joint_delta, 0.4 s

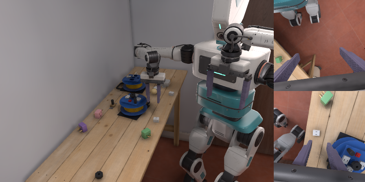R joints 81 71 -69 136 -83 101 32, 312 -274 136, 0 -1 -100, 53 -85 1, 47. L joints 140 40 -103 110 132 -97 68, 337 159 325, 0 0 -100, 0 100 0, 128. Torso joints 322. Base. Camera 1082 537 794, -55 -69 -47, -75 65 -7

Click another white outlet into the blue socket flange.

R438458459503412449486500 B500500500
